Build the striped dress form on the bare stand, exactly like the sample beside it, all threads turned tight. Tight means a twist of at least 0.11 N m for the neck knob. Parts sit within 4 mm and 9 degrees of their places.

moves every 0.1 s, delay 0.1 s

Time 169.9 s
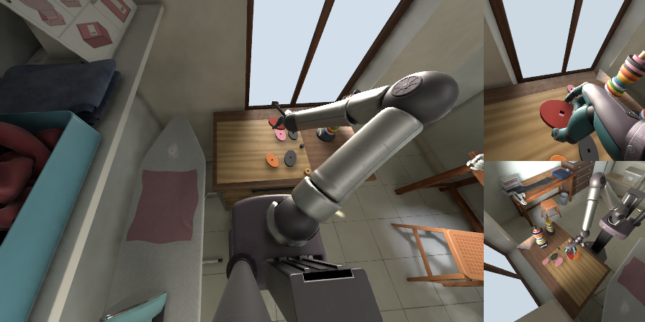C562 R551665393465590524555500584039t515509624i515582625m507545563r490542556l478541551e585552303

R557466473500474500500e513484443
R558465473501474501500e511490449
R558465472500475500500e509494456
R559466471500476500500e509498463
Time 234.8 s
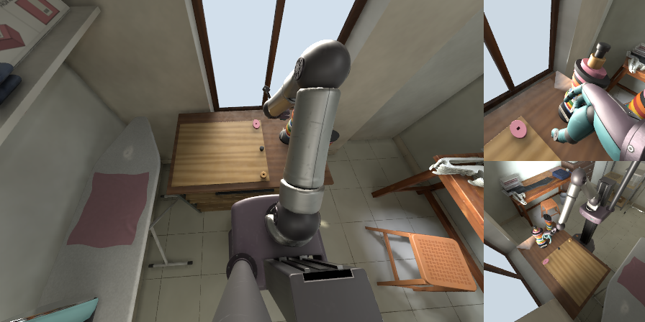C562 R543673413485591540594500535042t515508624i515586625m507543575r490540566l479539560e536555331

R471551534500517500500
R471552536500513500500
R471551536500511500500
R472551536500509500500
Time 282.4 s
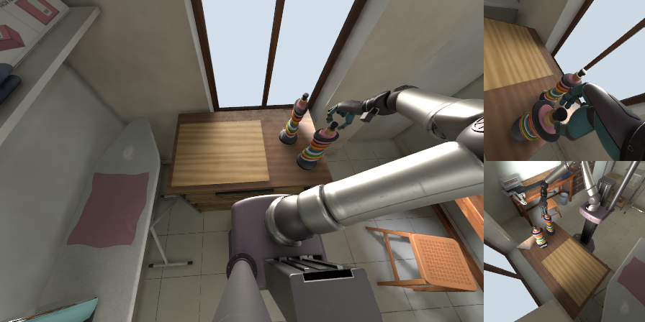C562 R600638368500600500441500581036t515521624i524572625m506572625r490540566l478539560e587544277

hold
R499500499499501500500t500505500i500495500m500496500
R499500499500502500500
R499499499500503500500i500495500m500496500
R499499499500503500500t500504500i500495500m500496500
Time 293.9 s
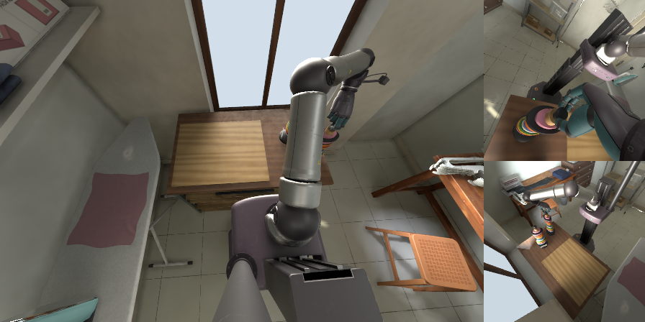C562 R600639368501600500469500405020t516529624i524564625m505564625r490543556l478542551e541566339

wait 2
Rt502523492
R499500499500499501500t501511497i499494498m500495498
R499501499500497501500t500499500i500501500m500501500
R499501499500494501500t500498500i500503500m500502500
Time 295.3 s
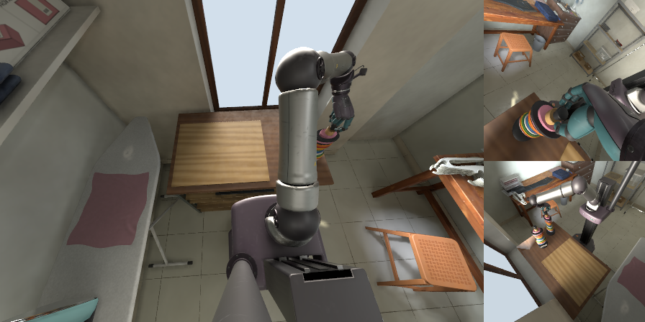C562 R601639368499600501554501416036t515521624i524572625m506572625r490541563l479539557e526552328

R500499499500431499500r500500502
R500499499500432499500r500500502l500500501
R499500499500432500500
R499500499500433500500
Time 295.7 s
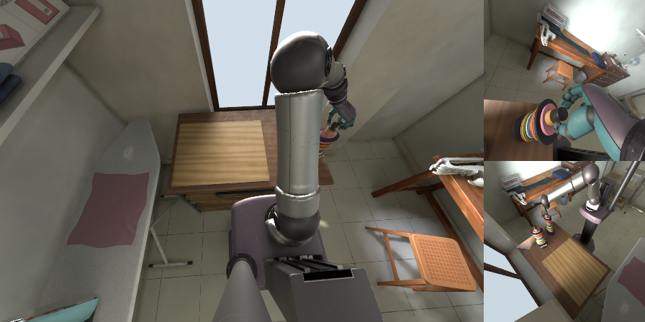C562 R601638368500600500598500478035t515522624i524572625m507572625r490541565l479539559e524539312

R499500499500435500500
R500499499501444499500
R500498499501455499500
R500498499501463499500
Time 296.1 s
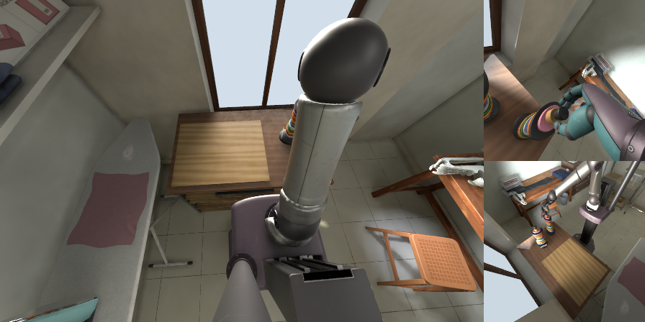C562 R600639368499600499591501541035t515522624i524572625m507572625r490541566l479539559e532533301

R500498499501467500500e537493472
R501498498501469500500
R502498498501470500500e538498474
R501498498501471500500
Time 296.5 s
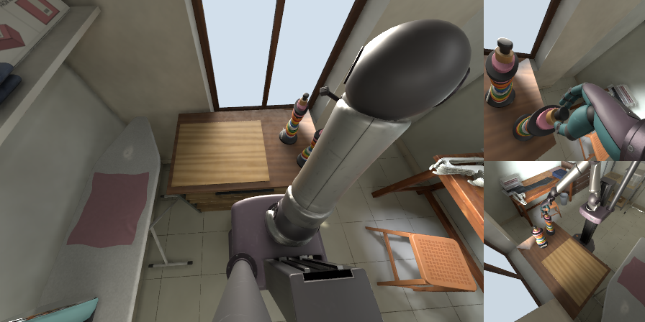C562 R600639368500600499568501573035t515522624i524572625m507572625r490541566l479539559e544530292

R501498499501471500500e538502477
R500498499501471500500
R500499499500466500500
R500499499500461500500e549513478
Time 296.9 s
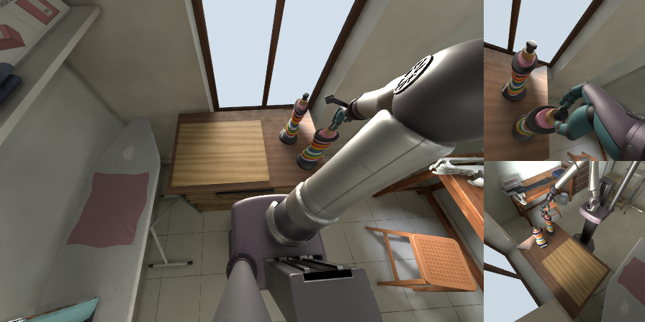C562 R600639368500600499541500591035t515522624i524572625m507572625r490541566l479539559e557530284

R501498500501455500500
R501498500501448501500
R500498499501443501500
R501499498501455500500
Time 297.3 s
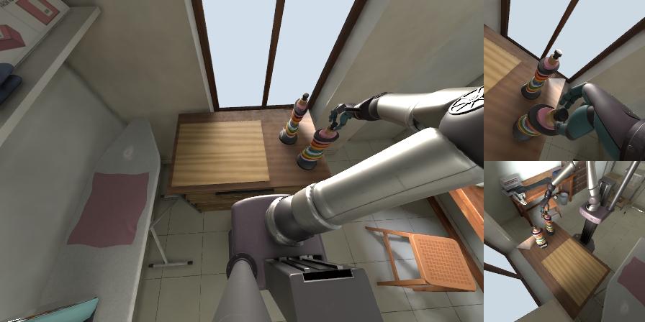C562 R600639368500600499493501600035t515522624i524572625m507572625r490541566l479539559e573536277

R501500498501473500500
hold
hold
hold
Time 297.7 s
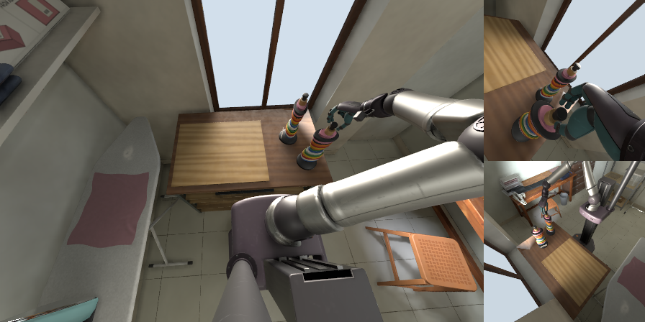C562 R600639368500600500455500589035t515522624i524572625m507572625r490541566l479539559e584542276

hold
R499499499500501500500t500504500i499495500m500496500
R499499499500502500500
R499499499500503500500t499504500i500495500m500496500
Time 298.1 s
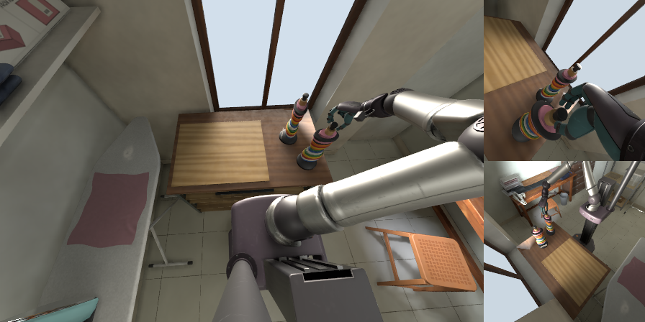C562 R600639368500600500455500589031t516524624i524570625m506570625r490541566l479539559e584542276

R499499499500503500500t499504500i500495500m500496500
R499499499500504500500t500504500i500495500m500496500
R499500499500505500500t500499500i500495500m500496500
R499500499500507500500t500501500i500499500m500499500
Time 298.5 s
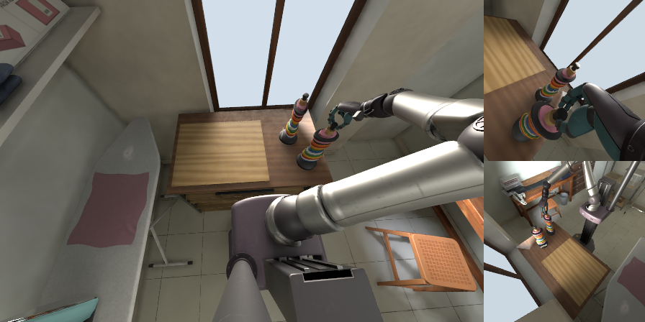C562 R600638368500600500459500591024t515527625i524565626m507566625r490541566l479539559e583542276

R499500499500511500500t501511497i499495498m500496498r500500499l500500499
R499500499500527500500t502522494i498491497m499492497r500500497l501500498
R500500499500544500500t503527491i498488496m499489496l501501497
R499500499500551499500m499489496r500500497
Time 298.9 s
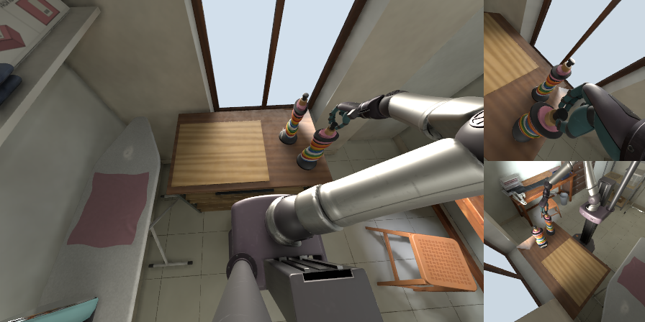C562 R600639368499600500477500597021t515528624i524563625m506564625r490541564l479539558e580539276

R499500499500549499500i498487496r500500497l501500497
R500500499500544499500m500488495l500500498
R500500499500539500500r500500497l500500498e450489524
R500500499500535500500t504525491l500500498
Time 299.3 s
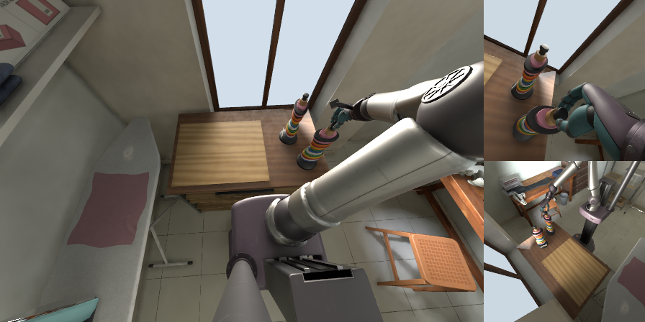C562 R600639368500600499531501595020t514529624i524563625m506565625r490541561l479539555e563532281

R500500499500532500500r500501497l500501498e458497524
R499500499500530500500
R499500499500530499500e461501524
R499500499499533499500r500501498l500501499
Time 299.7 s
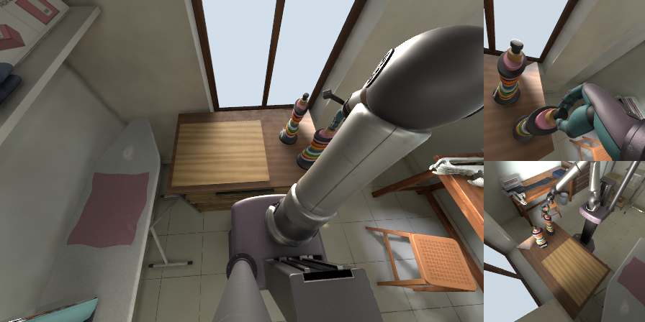C562 R600638368499600500564500577020t514529624i524563625m506565625r490541558l478540553e548530289

R500501499499536499500e461507529
R500500499499539499500
R500500499499547499500
R500500499499556499500
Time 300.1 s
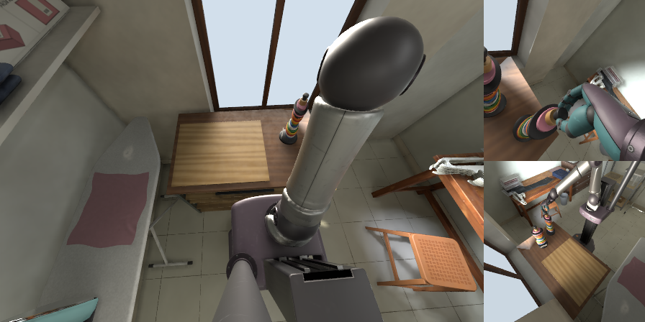C562 R600638368499600501589501545020t514529624i524564625m506565625r490542556l478541552e535531297

R500500499499563499500
R500500499499566499500
R499500498499567500500
R499501498499567500500
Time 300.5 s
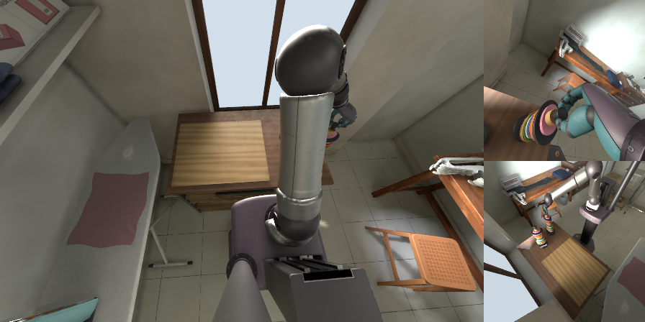C562 R601638368500600501595500468020t514529624i524563625m506565625r490542556l478541552e523542316

R499501498499567501500
R499501499499567501500
R499501499500567501500
R499501499500567501500
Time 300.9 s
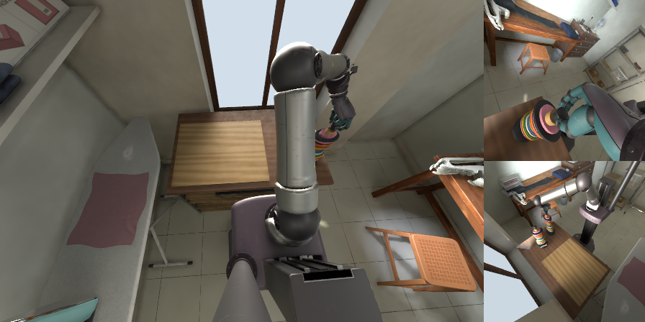C562 R601638368501600500554500416020t515529624i524564626m506565625r490542556l478541552e525552328

R499501499500567501500
R499501499500565501500
R499501499500549501500
R499501499500528501500
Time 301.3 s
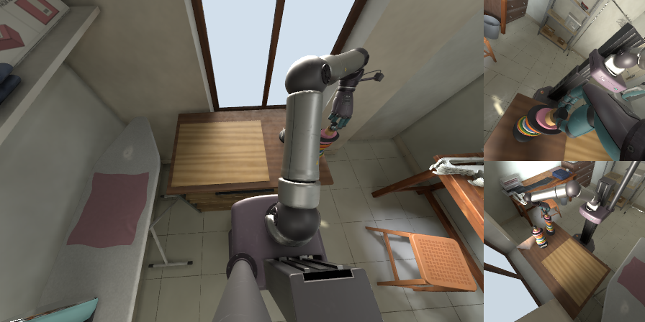C562 R601638368501600500481500402020t515529624i524564626m506565625r490542556l478541552e537564338

R498501499500511501500
hold
hold
hold
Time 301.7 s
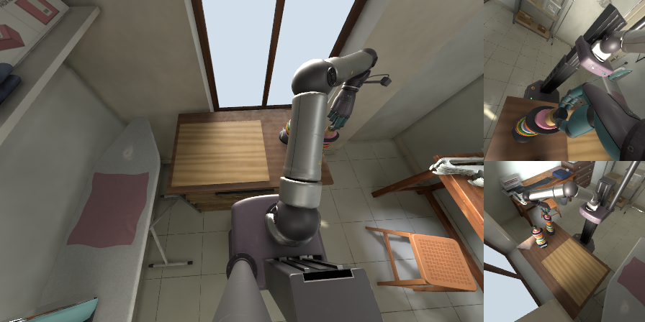C562 R600638368501600499465500406020t516529624i524564626m506564625r490542556l478541552e542567340

Rt501515496i499492498m499493498r500501500
R499501499501497501500t500503500i500499500m500499500r500500499
R499501499501494501500t500498500i500502500m500502500r500499500
R499501499501487500500t500497500i500504500m500504500r500499500
R499501499500469500500t500494500i499508500m500507500r500500502l500499501
R499500499500450500500t499494500i499507500m500507500r500499504l500499504
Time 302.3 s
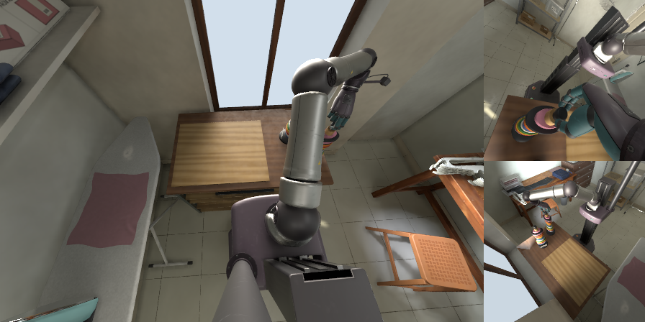C562 R600639368500600500470500405025t516526624i524566626m506567625r490542556l478541552e542566339

R499498499500436500500t499496500m500503500r500499503l500499503
R499498498500430500500t499499500i500501500r500499506l501498503e459462470
R500498498500427499500l501498503
R500499498500427499500i501499500r500500504l501499503
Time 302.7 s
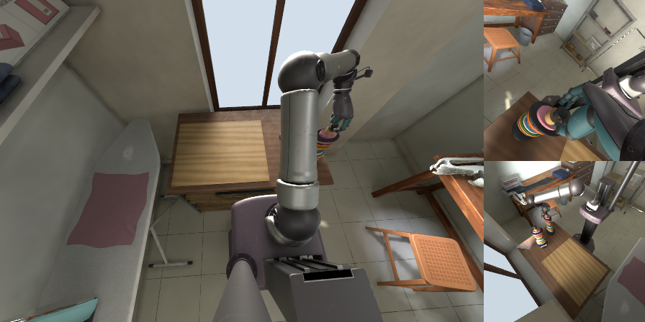C562 R601639368499600500531501405036t515521624i523573626m506572625r490540561l478540555e530559334

R500499499500426499500
R499499500500426499500r500500502l500500501
R499499500500426499500l500500501
R499499499500428499500l500500501
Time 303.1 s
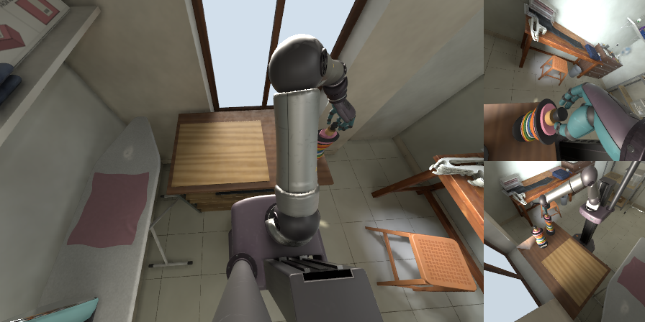C562 R601639368499600500591501458036t515521625i524572626m506572625r490540565l479538558e523544319

R498500499500434499500
R499500499500442500500l500501501
R499499499501449500500
R500498499501457500500
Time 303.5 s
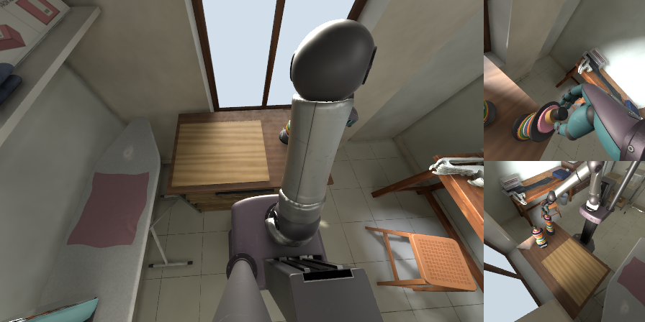C562 R600639368499600499592501539036t515521625i524572626m506572625r490540566l478539559e534532300

R501497498501463499500e537491469
R501497499501468499500
R500498499501470500500e536497475
R500499499501471500500
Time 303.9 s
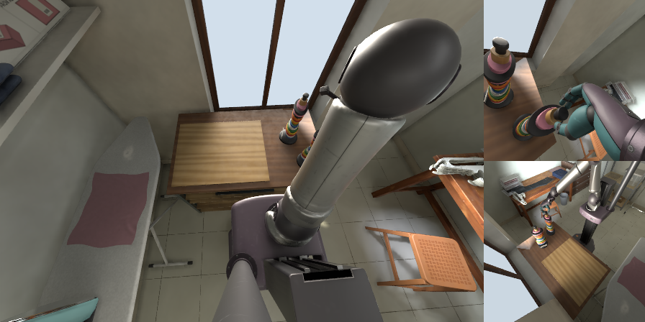C562 R600639368500600499571501571036t515521625i524572626m506572625r490540566l478539560e543530293

R501498499501470500500e540502475
R501498499501468500500
R501498499501467500500e540507478
R500499499501467500500
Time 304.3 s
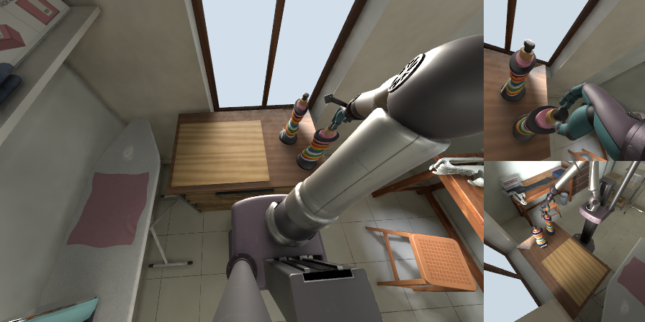C562 R600639368500600499539501592036t515521624i524572626m506572625r490540566l478539560e559531283

R500498500501459500500
R499499500500447500500
R501498499501450500500
R502499498501467500500
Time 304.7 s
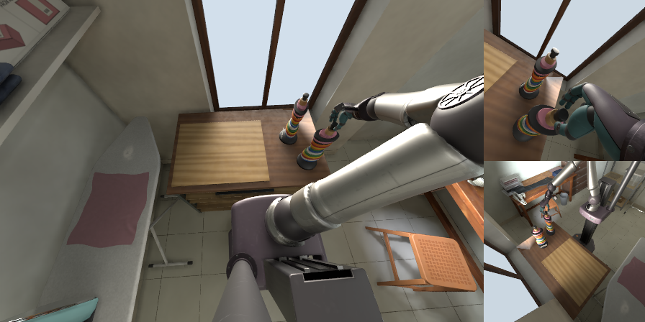C562 R600638368500600499499501600036t515521625i524572626m506572625r490540566l478539560e570534279

R501499498501485500500
hold
hold
hold
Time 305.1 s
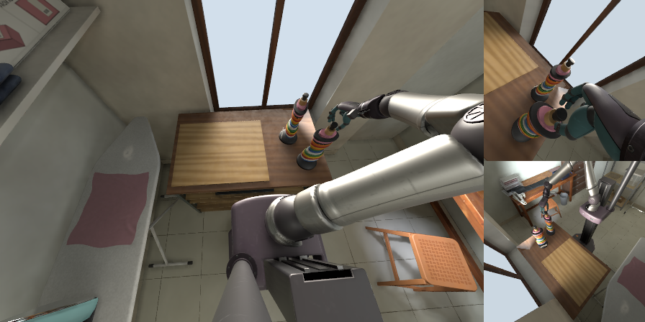C562 R600638368500600500470500596036t515521624i524572626m506572625r490540566l478539560e578538277

R500500499500501500500t500506500i500493500m500495500
R499500499500502500500
R499500499500503500500i499493500m500495500
R499500499500503500500t500505500i499493499m500495500
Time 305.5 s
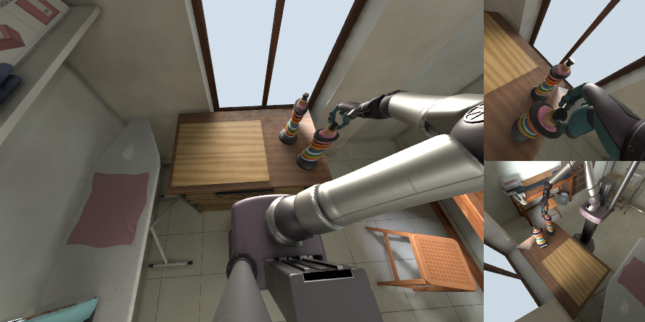C562 R600638368500600500472500596025t515526625i524566626m506567625r490540566l478539560e578538277

R499500499500504500500t500500499i500493499m500495500
R499500499500505500500i500498499m500495500
R499500499500507500500t501507498i499496499m500498499
R499499498500511500500t502518496i498493498m500495498r500500498l501500498
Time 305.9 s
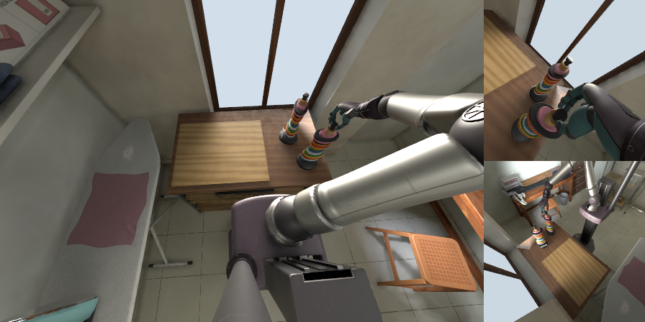C562 R600638368500600500477500597023t514525624i524563625m506564626r490540566l478539560e577537277

R499500498500526500500t503527492i498488496m500491495r500500497
R499500499500542500500t503520495i499490497m500492497l501500497
R499500499500546500500i498489496m499491496r500500497
R499500499500541500500t504522493i498488496m499490496r500500497l500500498
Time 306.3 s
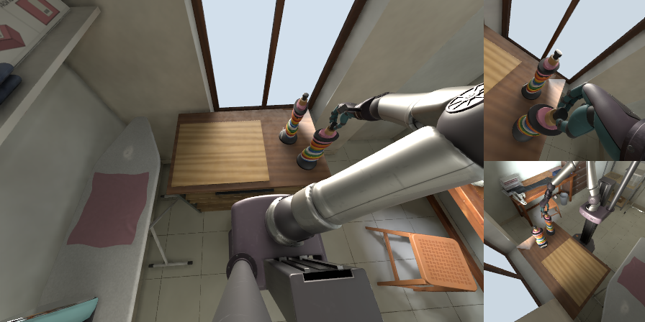C562 R600638368500600500508501600021t514528624i524563626m507564625r490540563l479539557e570534279

R500500499500535500500t504524492i498487496m499489495l500500498e460490518
R500500499500531499500t505525491m500488495r500500497l500500498
R499500499500530499500l500501498e461496522
R499501499500529499500i497486495r500501497l500501498
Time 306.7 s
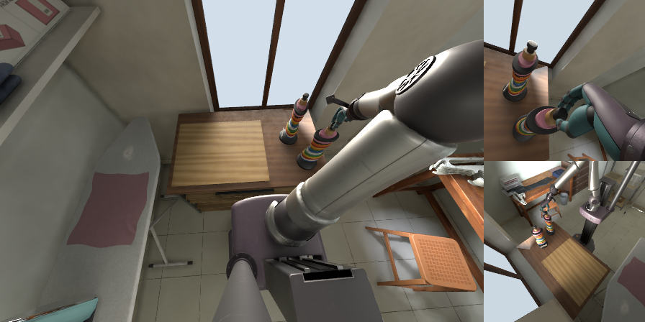C562 R600639368500600500550500586020t514529624i525563626m507564625r491540559l479540554e552530287

R499501499500529500500e461501524
R499500499500529500500l500501498
R499501499500530500500r499501498e466505524
R499501499499535500500
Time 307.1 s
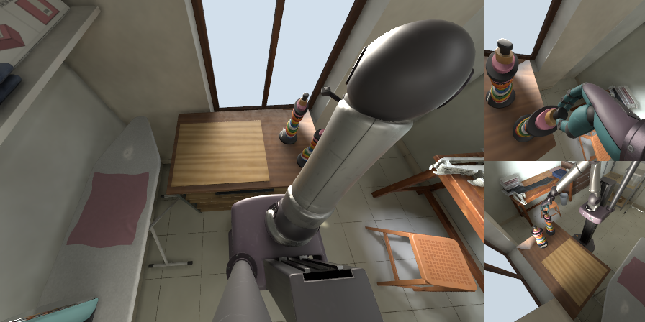C562 R600638368499600500576500565020t514529624i524563626m507565625r490541557l478541552e540530294

R499501499499541499500
R499501499499547499500t505524492r500502499l500501499
R499501499499555499500e463523543
R500501499499561499500
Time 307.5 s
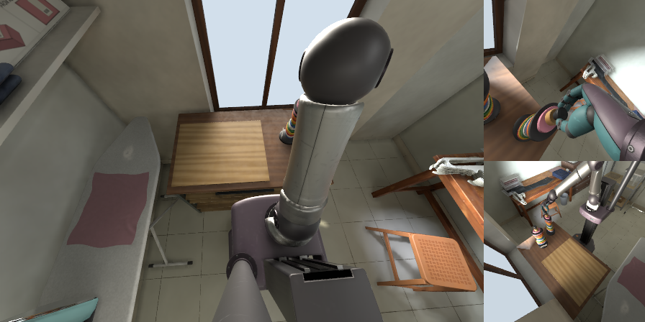C562 R601638368499600501598501520020t515529624i524563626m507564625r490543556l478542551e528535305

R500501499499565499500
R499501499499567500500
R499502499499567500500
R499502499499563501500
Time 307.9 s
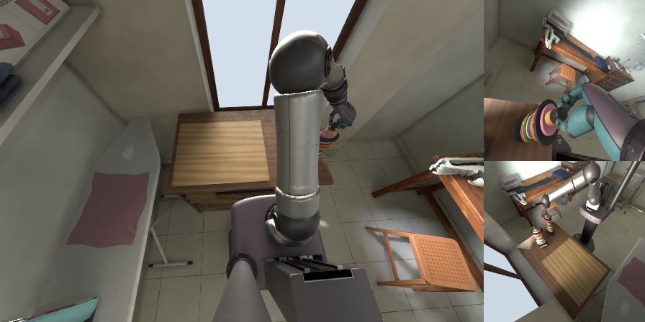C562 R601638368501600501585500448020t515529624i524563626m507564625r490543555l478542551e522546321

R498502499499544501500
hold
hold
hold
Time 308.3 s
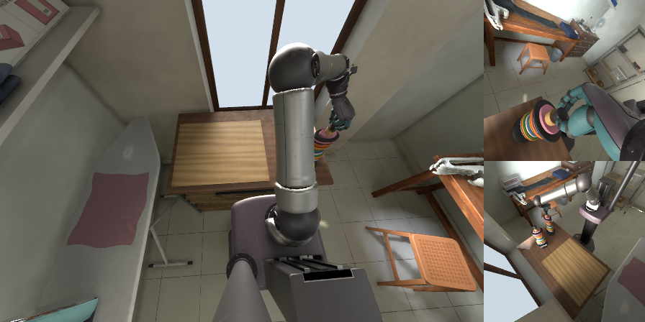C562 R601639368501600500560500420020t514529624i524563626m507564625r490543555l478542551e524553329

hold
R499502499500506501500
R499503499500512501500
R499503499500515501500
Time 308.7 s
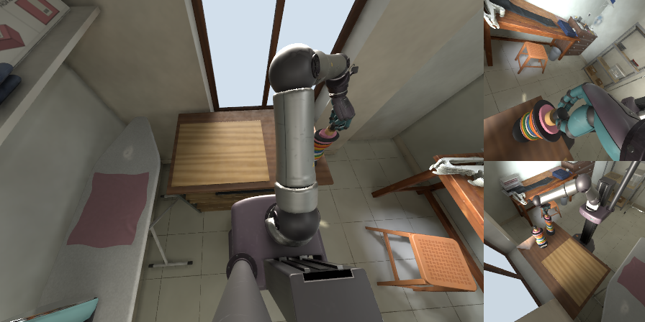C562 R601639368501600500557500418020t515529624i525563626m507564625r490543555l478542551e525554329

R499503499499515501500
R499503499499513501500
R498503499499513501500
R498503499500512501500
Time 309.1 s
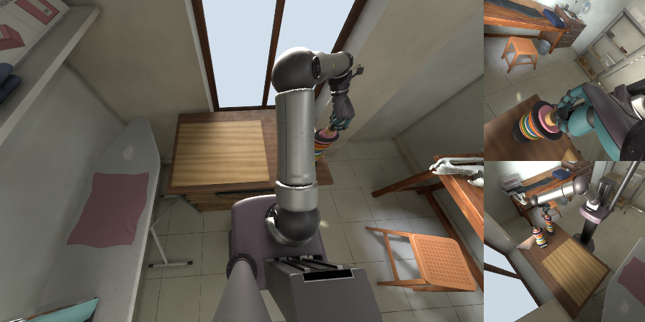C562 R601639368501600500542500409020t513529624i525563625m507565625r490543555l478542551e528557333

R498503499500511501500t507525492
R498503499500510501500
R498503499500509501500
R498503499500509501500
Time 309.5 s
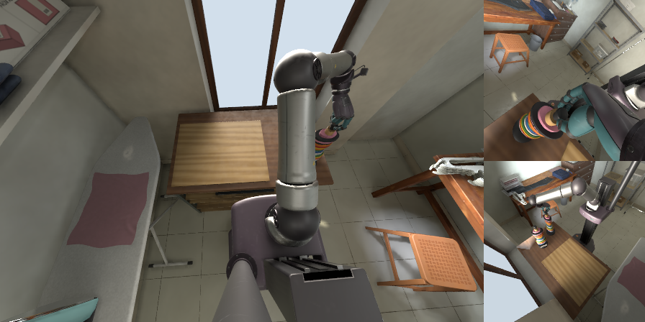C562 R601639368501600500531500405020t513529624i525563625m507565625r490543555l478542551e529559335

R498503499500510501500t509525491
R498503499500510501500
R498503499500510501500
R498503499500510501500
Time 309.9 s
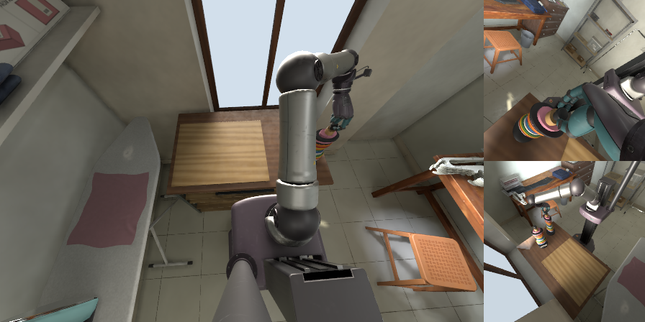C562 R601639368501600500520500402020t513529624i525563625m507565625r490543555l478542551e531561336

R498503499500510501500
R498503499500510502500
R498503499500509502500t510525492
hold
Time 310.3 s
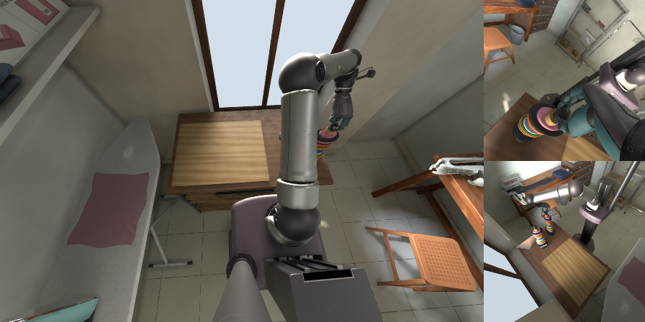C562 R601639368501600500511500401020t513529624i525563625m507565625r490543555l478542551e533562337

R498503499500504501500
Rt511525491i496485495m498487494
hold
hold
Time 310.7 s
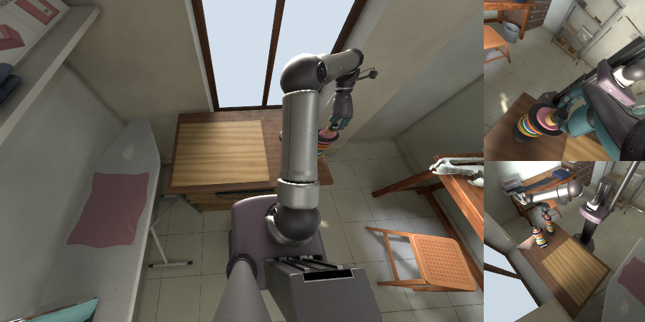C562 R601639368501600500507500400020t512529624i525563625m506564625r490543555l478542551e534562337

R498502499499497501500t506513497i498492498m500494498
R498501499499495501500t500499500i500499500m501500501
R498501499500492501500t500498500i500502500m501503501
R499498499500492501500t500496500i500504500m501505500
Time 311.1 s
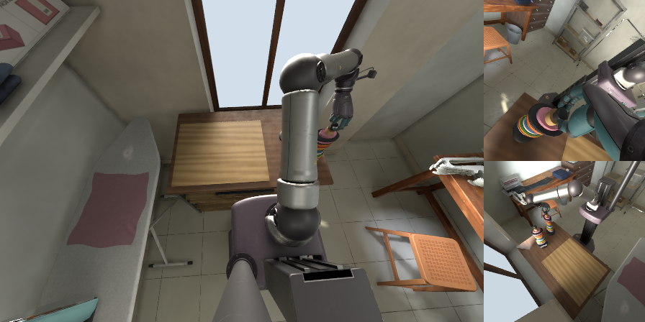C562 R601638368501600500510500401022t512528624i525564626m506565625r490543555l478542551e533562337

R499485499500491501500t501490500i500511499m501511500r500499502l500499501
R499471497500491501500t502479500i501522499m500522500r500496504l501497503
R495460489500489500500t502480500i499523499r500499505l500498504
R489458479500486500500i499514500r500499504l501498506
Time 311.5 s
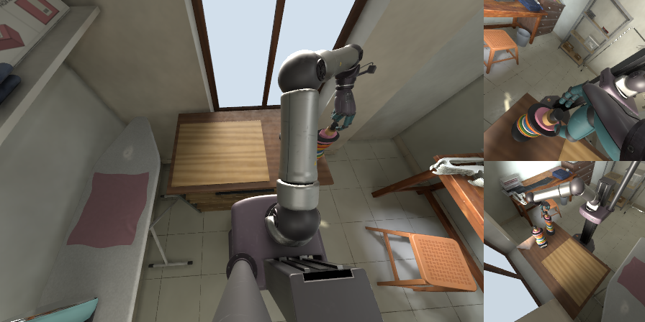C562 R600633368500600500520500402053t514513625i526581625m507582626r490541558l478540553e532559335

R480464465500482500500m500504500r500500506
R474471454500478500500i499500500l501500504e472451440
R470477445500476500500r500500504l500500502
R469480444500476500500r500500502l500500502
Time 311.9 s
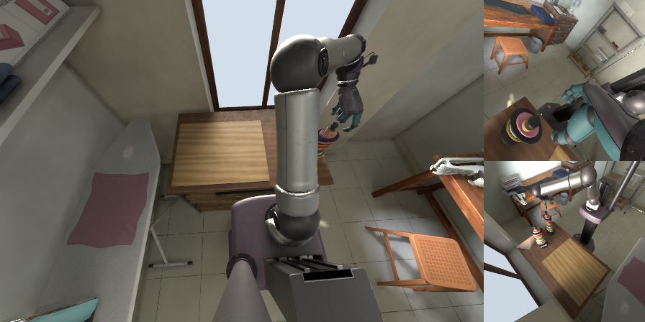C562 R594621357500600500540500408070t514504624i524590625m506589625r490540565l479539558e524546321

R473484451499479500500
R480488461499483500500
R488493476
Rt501500500
